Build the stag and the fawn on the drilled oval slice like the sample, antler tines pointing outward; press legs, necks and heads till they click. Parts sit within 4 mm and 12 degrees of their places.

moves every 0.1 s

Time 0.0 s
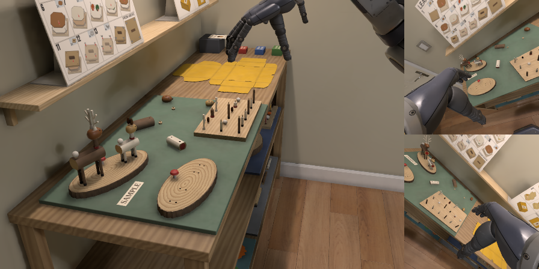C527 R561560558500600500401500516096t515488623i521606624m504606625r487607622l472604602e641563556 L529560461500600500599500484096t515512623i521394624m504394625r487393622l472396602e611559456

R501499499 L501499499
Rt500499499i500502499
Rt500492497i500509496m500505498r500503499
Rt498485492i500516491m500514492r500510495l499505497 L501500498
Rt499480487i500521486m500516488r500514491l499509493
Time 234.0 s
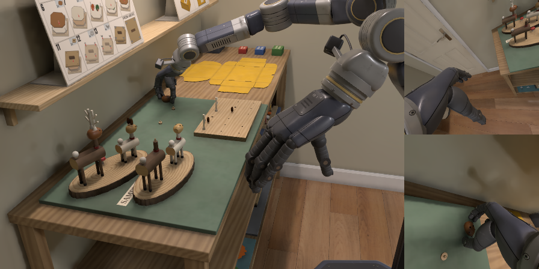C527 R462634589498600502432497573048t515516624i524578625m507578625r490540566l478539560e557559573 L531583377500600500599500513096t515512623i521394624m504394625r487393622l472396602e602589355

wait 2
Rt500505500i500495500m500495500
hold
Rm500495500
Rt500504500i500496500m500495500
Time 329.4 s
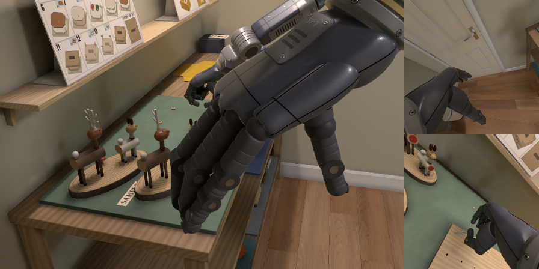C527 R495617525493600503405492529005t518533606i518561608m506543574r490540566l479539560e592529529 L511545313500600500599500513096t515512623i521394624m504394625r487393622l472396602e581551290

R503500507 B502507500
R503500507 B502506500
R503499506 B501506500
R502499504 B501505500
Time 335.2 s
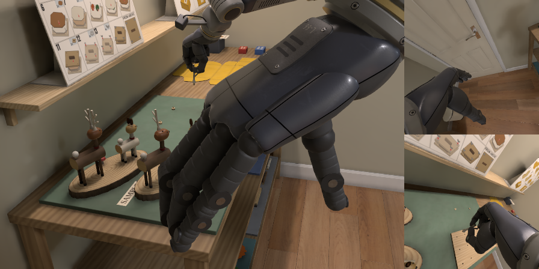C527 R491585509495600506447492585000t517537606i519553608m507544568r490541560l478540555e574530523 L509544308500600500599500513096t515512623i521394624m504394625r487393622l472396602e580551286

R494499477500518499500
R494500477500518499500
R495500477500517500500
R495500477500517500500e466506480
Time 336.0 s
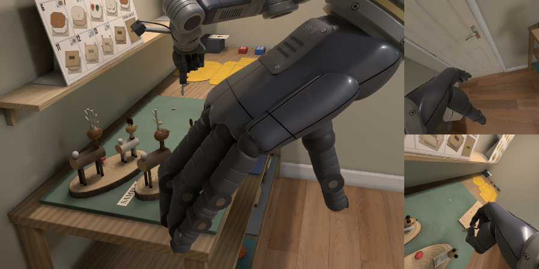C527 R485584489500600507499493600000t517537606i519553608m507544568r490541560l478540555e544535506 L509545308500600500599500513096t515512623i521394624m504394625r487393622l472396602e580551286

R494499477500517500500e465468480
R494499477500518500500e468473476
R494499476500518500500e472477474
R494499476500517500500e475481472
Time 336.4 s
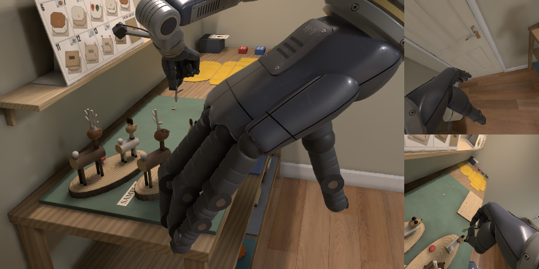C527 R481584477502600508529492595000t517537606i519553608m507544568r490541560l478540555e529523497 L509545308500600500599500513096t515512623i521394624m504394625r487393622l472396602e580551286

R494499475499517500500e478483471
R493499474499518500500e479486467
R493500473500518500500e482491465
R493501472500517500500e484495463
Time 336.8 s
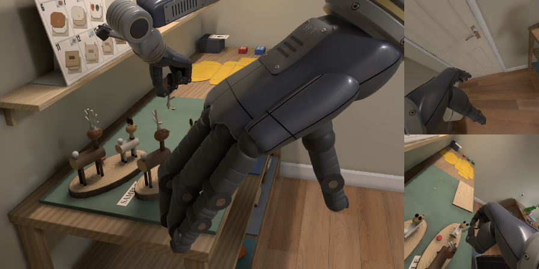C527 R478584465504600507554492584000t517537606i519553608m507544568r490541560l478540555e520517483 L509545308500600500599500513096t515512623i521394624m504394625r487393622l472396602e580551286

R493504473499516500500e487498464
R495509479499513500500e491504469
R497514486500510500500
R499515494
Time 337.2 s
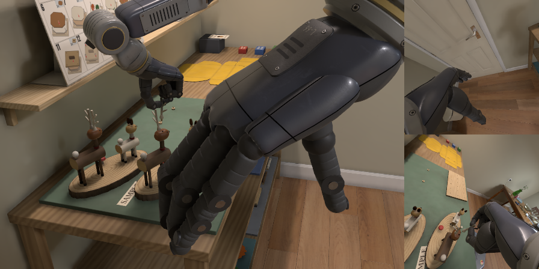C527 R475588455506600506570491571000t517537606i519553608m507544568r490541560l478540555e516519469 L509545308500600500599500513096t515512623i521394624m504394625r487393622l472396602e580551286

R501512499
R502505502500500501500
hold
hold
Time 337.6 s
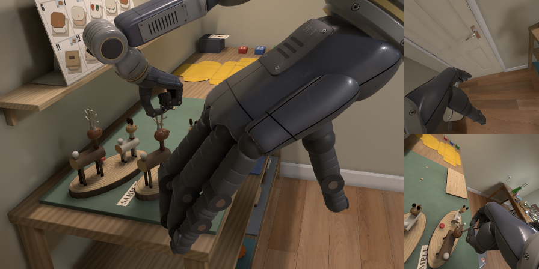C527 R475591455506600506571492570000t517537606i519553608m507544568r490541560l478540555e516521468 L509545308500600500599500513096t515512623i521394624m504394625r487393622l472396602e580551286

R501500501
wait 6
R502500501
hold
hold
hold
R501500500
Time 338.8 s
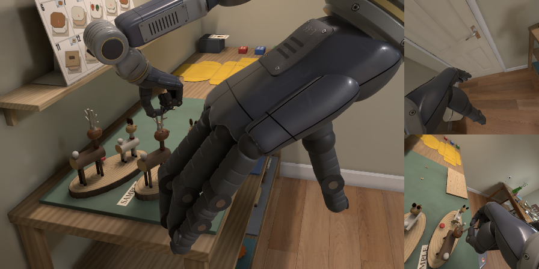C527 R475592455505600506571492570000t517537606i519553608m507544568r490541560l478540555e516521468 L509545308500600500599500513096t515512623i521394624m504394625r487393622l472396602e580551286

R501501500
R502503500
R502503501
R503503501
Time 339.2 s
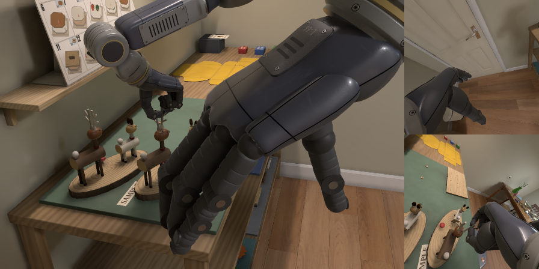C527 R475593454505600506571492570000t517537606i519553608m507544568r490541560l478540555e516522468 L509545308500600500599500513096t515512623i521394624m504394625r487393622l472396602e580551286

R503503501
R501503501
R499503501
R500502500
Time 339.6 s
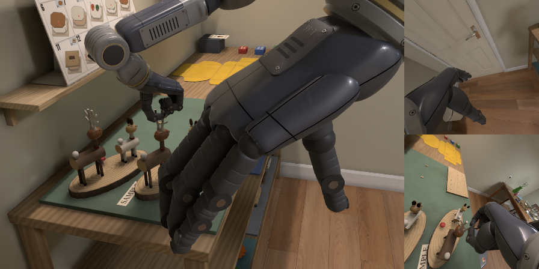C527 R475594455505600506571492570000t517537606i519553608m507544568r490541560l478540555e516523467 L509545308500600500599500513096t515512623i521394624m504394625r487393622l472396602e580551286

R501501500
hold
R502500501
hold
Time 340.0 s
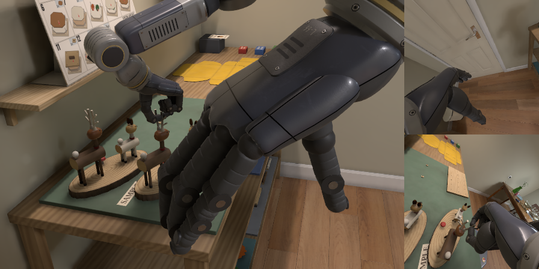C527 R474595454505600506571492570000t517537606i519553608m507544568r490541560l478540555e516523467 L509545308500600500599500513096t515512623i521394624m504394625r487393622l472396602e580551286

hold
R501500501
R501501501
hold
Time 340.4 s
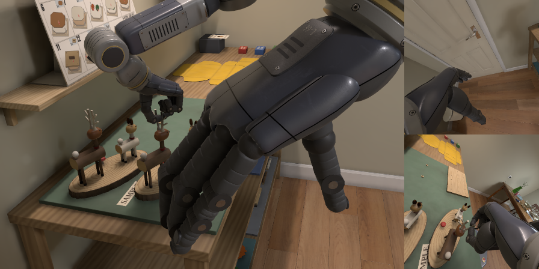C527 R474595454505600506571492570000t517537606i519553608m507544568r490541560l478540555e516523467 L509545308500600500599500513096t515512623i521394624m504394625r487393622l472396602e580551286

hold
hold
Rt500501500i500498499
Rt500501500i500499500
Rt500498500i500502500
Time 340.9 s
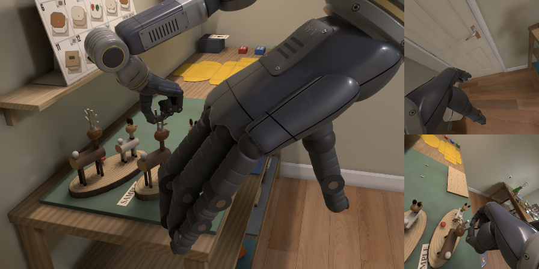C527 R474595454505600506571492570000t517537606i519553609m507544568r490541560l478540555e516523466 L509545308500600500599500513096t515512623i521394624m504394625r487393622l472396602e580551286

Rt500497500i500503500
Rt500496500i499504500
Rt500495501i499507500m500500502r500500501l500500501
Rt500498500r500500502l500499502
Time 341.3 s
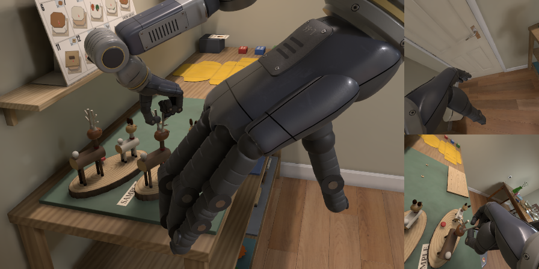C527 R474595454505600506571492570005t517532607i518559608m506544569r490541561l478540555e516523466 L509545308500600500599500513096t515512623i521394624m504394625r487393622l472396602e580551286

Rm500500502l501499503
Rt500501500m500500502r500500502l501499503
Rm500500502r500500502
R502496501m500500502r500500502l500500502
R502490501m500500502r500500502
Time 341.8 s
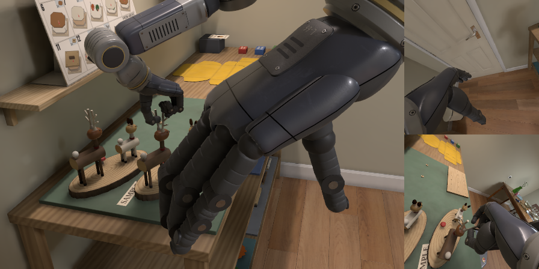C527 R475595454505600506571492570006t517532607i518562608m507544571r490541564l479539558e516523467 L509545308500600500599500513096t515512623i521394624m504394625r487393622l472396602e580551286

R501481501499499500500m500500502
R501472501499497500500r500499501e498480507
R503471501500493500500m500500502r500499501e498472507
R506477501500487500500e499472508
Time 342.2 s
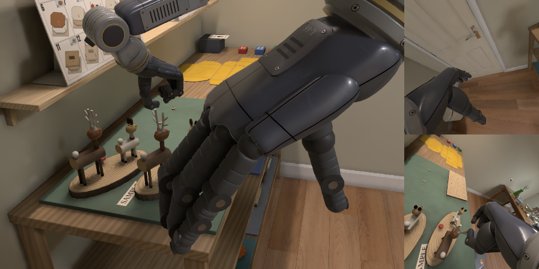C527 R475586454505600506568492573006t517532607i518562608m507544573r490541565l478539559e516515470 L509545308500600500599500513096t515512623i521394624m504394625r487393622l472396602e580551286

R509484501500483500500e501475511
R513489503500482500500e503479513
R516491503500483500500e505482515
R517493503500483500500
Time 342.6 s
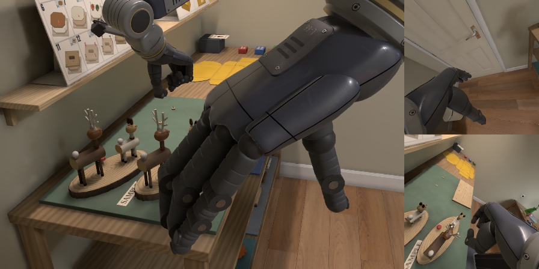C527 R480579455503600507545492589006t517532607i518562608m507544574r490540566l478539559e517504477 L509545308500600500599500513096t515512623i521394624m504394625r487393622l472396602e580551286

R518495503500482499500
R518496503500482499500
R518496503500482500500
R517496503500482500500
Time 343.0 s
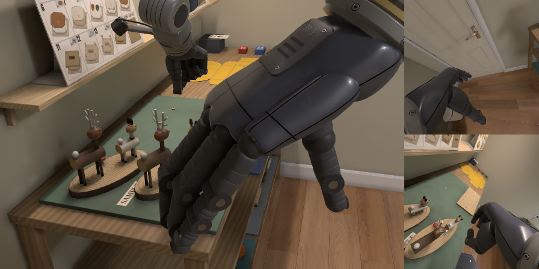C527 R486577456502600508522492597006t517532607i518562608m507544574r490540566l478539559e521500484 L509545308500600500599500513096t515512623i521394624m504394625r487393622l472396602e580551286

R518496503500483500500e507487511
R518496503500483500500
R518495503500482500500
R517496503500482500500
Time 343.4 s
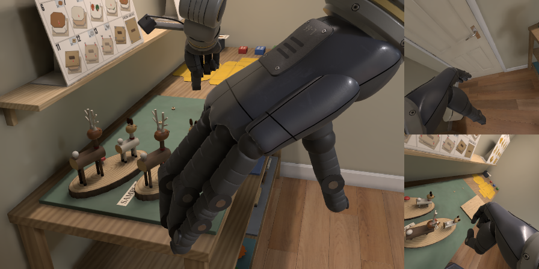C527 R494576456499600508495492600006t517532607i518562608m507544574r490540566l478539559e524494489 L509545308500600500599500513096t515512623i521394624m504394625r487393622l472396602e580551286

R517496503500482500500
R518496503500482500500e510487511
R517496503500483500500
R516496503500485500500
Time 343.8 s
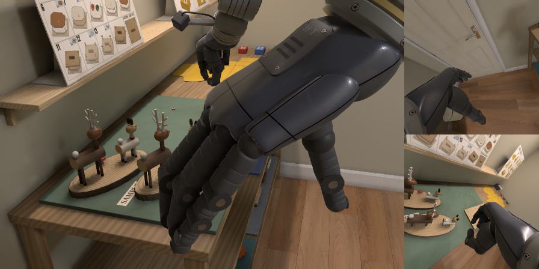C527 R502574457497600508464492593006t517532607i518562608m507544574r490540566l478539559e529489494 L509545308500600500599500513096t515512623i521394624m504394625r487393622l472396602e580551286

R513497502500487500500
R509498502500491500500
R506499501500495499500
hold
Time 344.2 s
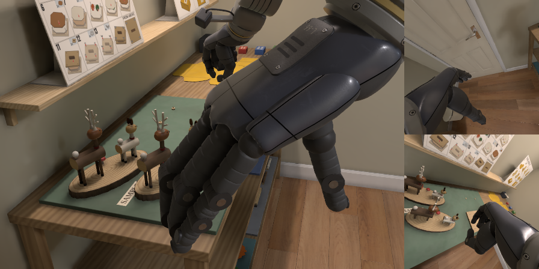C527 R506573458496600507452492587006t517532607i518562608m507544574r490540566l478539559e532487497 L509545308500600500599500513096t515512623i521394624m504394625r487393622l472396602e580551286

hold
hold
hold
hold
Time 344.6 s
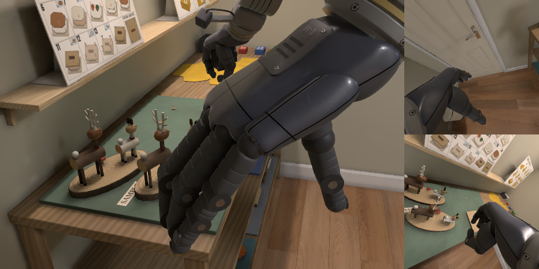C527 R506573458496600507451492587006t517532607i518562608m507544574r490540566l478539559e532487497 L509545308500600500599500513096t515512623i521394624m504394625r487393622l472396602e580551286

hold
hold
hold
hold
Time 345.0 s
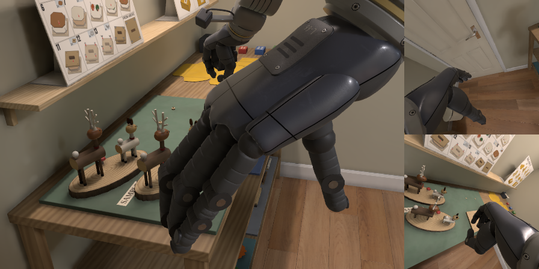C527 R506573458496600507451492587006t517532607i518562608m507544574r490540566l478539559e532487497 L509545308500600500599500513096t515512623i521394624m504394625r487393622l472396602e580551286

done
